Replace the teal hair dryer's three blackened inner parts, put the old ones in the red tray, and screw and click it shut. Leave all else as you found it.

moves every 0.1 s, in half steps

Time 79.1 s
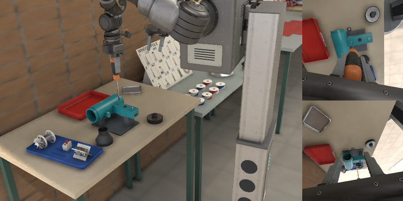C526 R497630669477585453590500456054e573556709 L455628597502600501540501409029e449520546

L491498508501584502500
L493498504500558500500
L495498503500536500500
L500502500500518500500
L500504500
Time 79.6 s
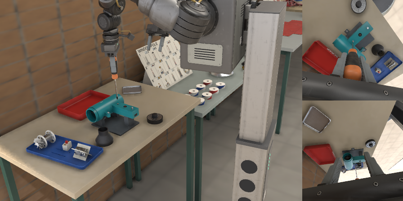C526 R497630669477585453590500455054e573556709 L454627599501600501493501400029e451518548

L501504498500502500500
hold
hold
hold
L502512499500542500500
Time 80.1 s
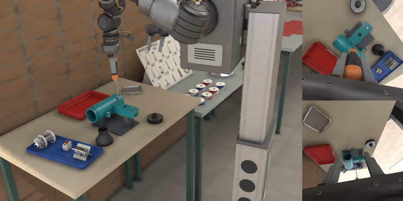C526 R497630669477585453590500455054e573556709 L454628599501600501488501401029e451519548

L502526499499578502500
L502526501499558502500
L500520500500516500500
L500510500500470500500
L500504500502436501500
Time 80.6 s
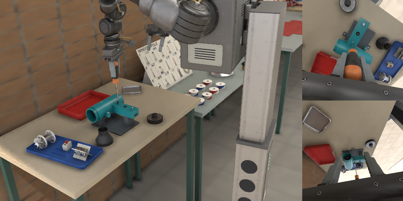C526 R497630669477585453590500455054e573556709 L454633599500600500470500405029e452521551

L500506500502408501500
L498506499502390499500e470542481
L498504501502382499500
L498504501501380498500
L499506502500380500500
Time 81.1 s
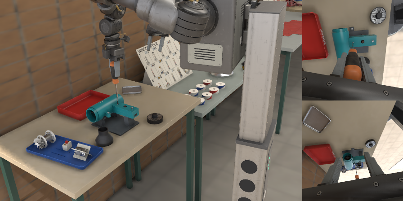C526 R497630669477585453590500455054e573556709 L454633599500600501565501424029e446529547

L500504500502380501500
L500502500502380501500
L498502499502380499500
L498502499501382498500e491524495
L498502499501380498500e496514499
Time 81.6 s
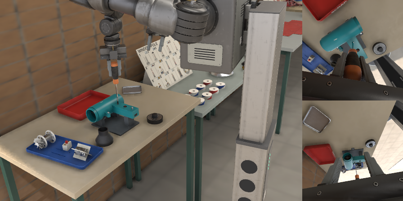C526 R497630669477585453590500455054e573556709 L453633599499600500597501525029e443536545

L500502500500382500500
L500502500500382500500
L500502500500382500500e493524496
L499502498502380501500e499502498
L499504498502382501500e499498498
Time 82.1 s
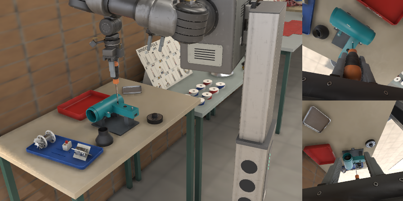C526 R497630669477585453590500456054e573556709 L453633599499600499522501598029e442539545

L501504498502382501500e499500498
L500504500500382500500e497506497
L500504500500382500500e497508497
L500502500500380500500e497500495
L501502498502380501500e497502495
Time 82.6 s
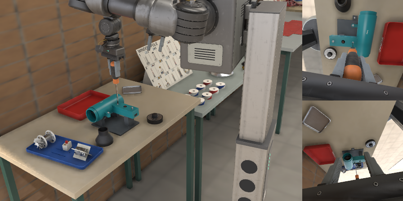C526 R497630669477585453590500456054e573556709 L453633598500600498423501564029e442540544

L501504498502380501500e497502495
L501504498500382500500
L500504500500382500500e499500498
L500504500500382500500
L502504501500382500500e493516494
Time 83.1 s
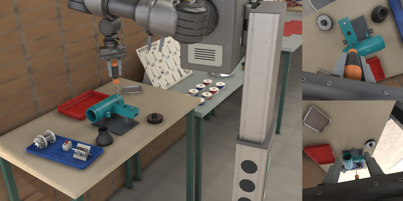C526 R497630669477585453590500455054e573556709 L454633598501600500408501460029e441541543

L500504500500388500500
L500504500500430500500
hold
hold
hold
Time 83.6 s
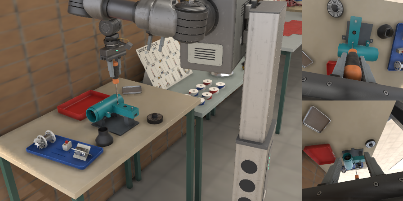C526 R497630669477585453590500455054e573556709 L454633598501600500432501426029e440544543

L499496498500516500500
L499490498501540498500e504468499
L498490499500574500500e511452505
L500492500500602500500e514460510
L500496500500616500500e508478507
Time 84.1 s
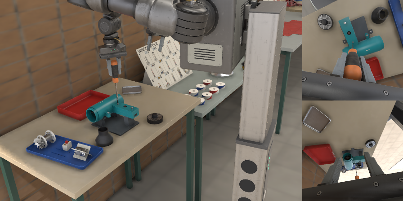C526 R497630669477585453590500456054e573556709 L454631598501600500402501479029e442537544

L498498499500620500500
L498500499500620500500
L498500501500620500500e514472510
L498500501500620500500
L500498500500620500500
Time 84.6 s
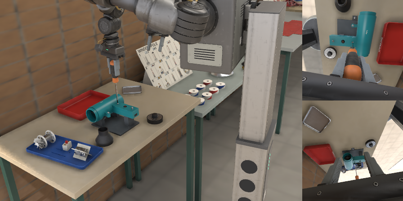C526 R497630669477585453590500455054e573556709 L453632598500600499439501579029e445531546

L502498501500620500500e517470511
L500500500500618500500
L499500502500620500500
L499498502500618500500
L502498501500618500500e502494501
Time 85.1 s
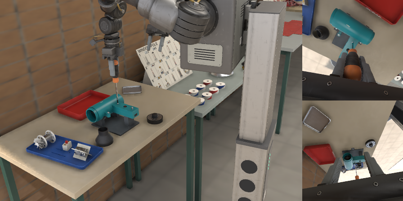C526 R497630669477585453590500456054e573556709 L453632599499600499544502590029e449524550

L502500501500620500500e493504494
L500500500501620498500
L500500500501620498500e499500498
L502500499500620500500e497502497
L504500499500620500500e495502494
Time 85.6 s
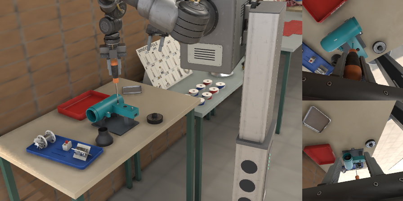C526 R497630669477585453590500456054e573556709 L454632599499600500600501500029e449524549

L502498501500618500500
L501500498500616500500e497502497
L501506498500588500500
L501512498500550500500
L500508500500496500500
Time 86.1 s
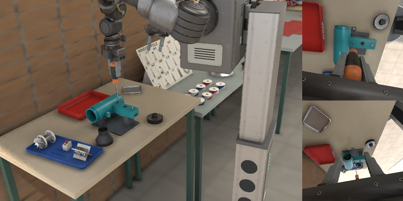C526 R497630669477585453590500455054e573556709 L454633599500600501573501432029e448525549

L499504502500446500500
L499504502500408500500
L498504499502388501500
L498504499502378501500
L498504499502376499500
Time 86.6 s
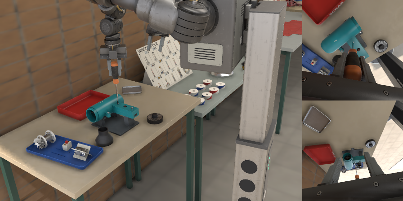C526 R497630669477585453590500455054e573556709 L454633599499600500599501516029e446530547

L498504499502376499500e488528492
L498504499502376501500
L498504499500378500500
L498504499500376500500e492520493
L499504498502376501500
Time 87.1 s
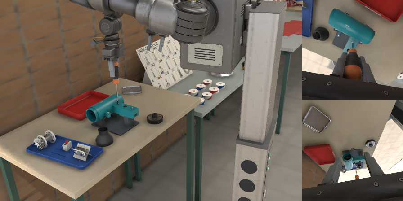C526 R497630669477585453590500455054e573556709 L453633599499600499538502592029e443537546

L501504498502378501500
L501504498502378501500e493516494
L499504498500376500500e497506497
L500504500500376500500e499500498
L501504498500378500500e499502498
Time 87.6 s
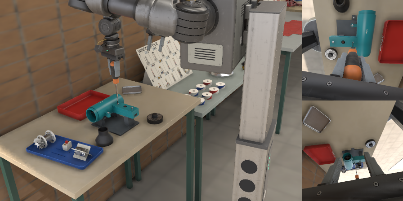C526 R497630669477585453590500455054e573556709 L453633598501600499426501567029e442539544

L501504498500376500500e495508494
L501504498500376500500e495506494
L500504500500378500500e497500495
L502504501500378500500e499502498
L502504501500376500500
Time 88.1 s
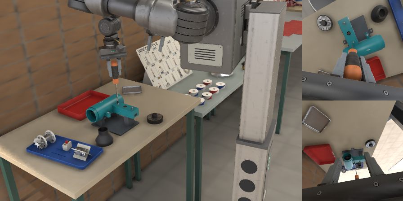C526 R497630669477585453590500456054e573556709 L454633598501600500407501462029e441540543

L502504501500386500500
L500504500500426500500e495512494
hold
hold
L501504498500498500500
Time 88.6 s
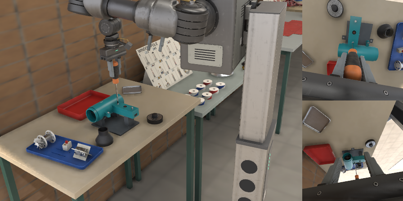C526 R497630669477585453590500456054e573557709 L454633598501600500432501427029e440542543

L500502500500500500500
L500496500501514498500
L498490499501536498500
L499490498500572500500
L499494498500602500500
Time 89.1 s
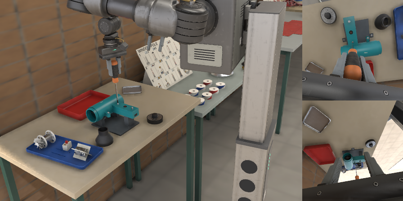C526 R497630669477585453590500455054e573557709 L454632598501600500409501459029e441540543

L500498500500618500500e510472509
L500500500500620500500
L498498499500620500500
L498500499500618500500e514470510
L498498501502620501500
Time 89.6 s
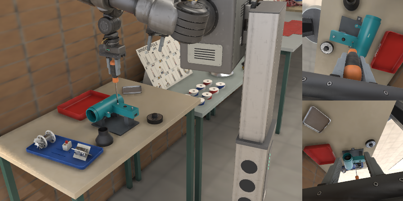C526 R497630669477585453590500455054e573556709 L453632598501600499423501563029e444533545

L499498502500620500500
L500498500500620500500e517472513
L499500502500620500500
L501500502500620500500
L500500500500620500500
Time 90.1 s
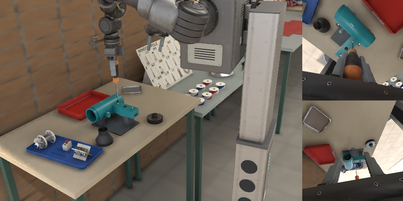C526 R497630669477585453590500455054e573556709 L453632599499600499512501599029e448526549

L500498500500620500500e508486502
L502498501500618500500e499500498
L502500501500620500500
L500500500500620500500e497498495
L502500501500618500500e495504494
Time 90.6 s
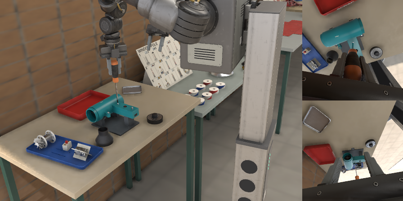C526 R497630669477585453590500456054e573556709 L453632599499600500598501522029e449524549

L502500499501618498500e495502494
L502500499501620498500e499498498
L501500498500614500500e499498498
L501506498500590500500
L500510500500552500500e494512498
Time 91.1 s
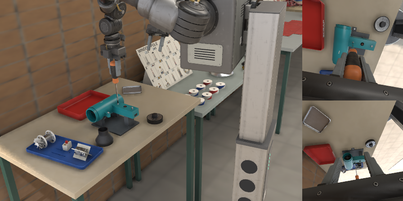C526 R497630669477585453590500455054e573556709 L454633599500600501574501433029e449524548

L500508500500496500500e487524494
L500504500500446500500e484528491
L500504500502408501500
L498504499502388501500
L498504499502378499500
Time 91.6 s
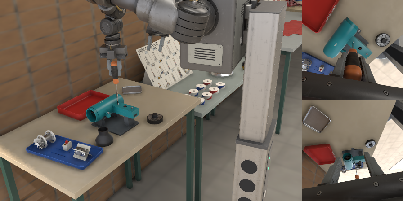C526 R497630669477585453590500455054e573556709 L454633599499600500600501494029e445531547

L498504499502378499500
L498504499501378498500e491526495
L498504499500378500500
L500504500500378500500e496516499
L500504500500376500500
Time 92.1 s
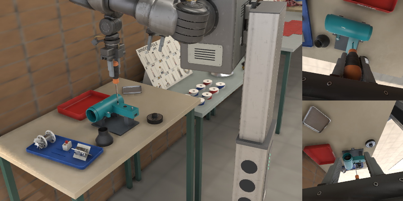C526 R497630669477585453590500455054e573556709 L453633599499600499549501587029e443537545

L501504498502376501500
L499504498502378501500e493514494
L499504498502378499500
L501504498500378500500e499500498
L500504500500378500500
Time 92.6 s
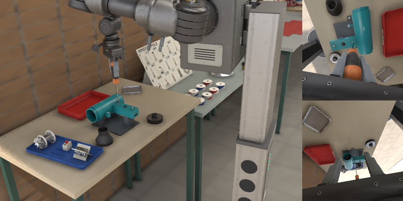C526 R497630669477585453590500455054e573556709 L453633598500600499442501582029e442540544

L500504500500378500500e500500500
L501504498500378500500e499500498
L501504498500378500500e499498498
L502504499500378500500e495508494
L502504501500378500500e499502498
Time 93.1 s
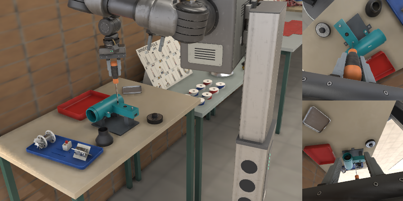C526 R497630669477585453590500455054e573556709 L454633598501600500401501483029e441540543

L502504501500378500500e499502498
L502504501500386500500
L500504500500428500500
L500504500501472498500
hold
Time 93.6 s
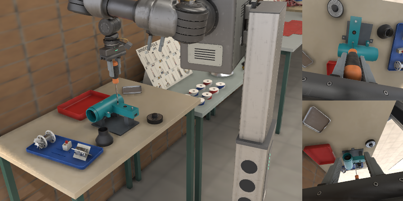C526 R497630669477585453590500455054e573556709 L454633598501600500432501426029e440542543

L501504498
L501502498502502501500
L500496500500518500500
L500490500500538500500
L498490499500572500500e507472504
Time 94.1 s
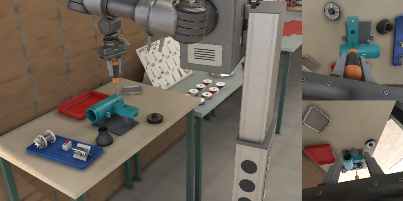C526 R497630669477585453590500455054e573556709 L454632598501600500419501442029e441541543

L499494498500602500500e508472507
L500498500500616500500
L500500500500620500500e512472510
L498498499500620500500
L498498499500620500500
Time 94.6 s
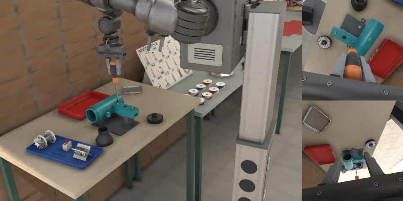C526 R497630669477585453590500455054e573556709 L453631598501600499411501545029e443533545

L499500502500618500500e517470513
L499500502500620500500
L500498500500620500500
L500498500500620500500e517472511
L499500502502620501500
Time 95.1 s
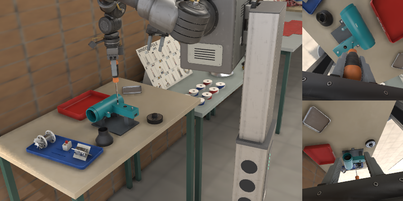C526 R497630669477585453590500456054e573556709 L453631599499600499502501600029e448526548

L499500502500618500500e507490504
L502498501500618500500e498502499
L502500501500620500500
L500500500500618500500e501496498
L502500501500620500500
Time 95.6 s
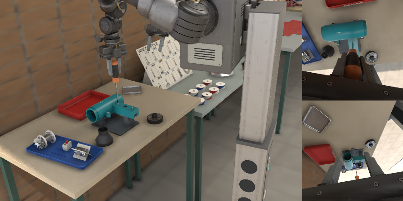C526 R497630669477585453590500455054e573556709 L453632599499600500590501543029e449524549

L502500501500620500500e497504497
L502498501500620500500e495502494
L501500498500620500500e495502494
L501500496500616500500e497502497
L502506499500588500500e493510496
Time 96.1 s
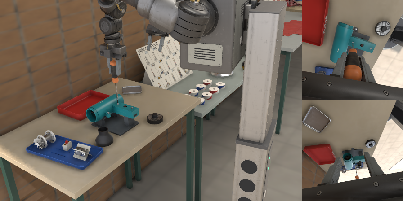C526 R497630669477585453590500455054e573556709 L454632599499600501581501441029e448524548

L500510500500550500500
L500508500500494500500
L499504502500444500500
L499504502500408500500
L498504499502388501500
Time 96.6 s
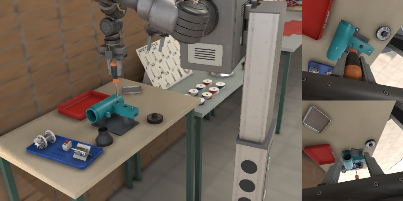C526 R497630669477585453590500455054e573556709 L454633599499600500596501472029e447528548

L498504499502380499500
L498504499502376499500
L498504499502376501500e489528495
L498504499502376501500
L498504499500378500500e493520496
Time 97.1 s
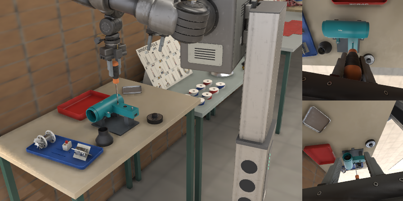C526 R497630669477585453590500455054e573556709 L453633599499600499567501574029e443535546

L498504499500376500500
L501504498502376501500
L501504498502376501500e493518494
L499504498502378501500e499502498
L501504498502378501500e499502498
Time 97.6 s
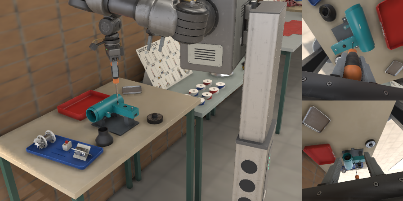C526 R497630669477585453590500456054e573556709 L453633598500600499473501596029e442539545

L501504498500376500500e497506497
L500504500500376500500e497506497
L500504500500376500500e497500495
L501504498502376501500
L501504498502376501500e497502495
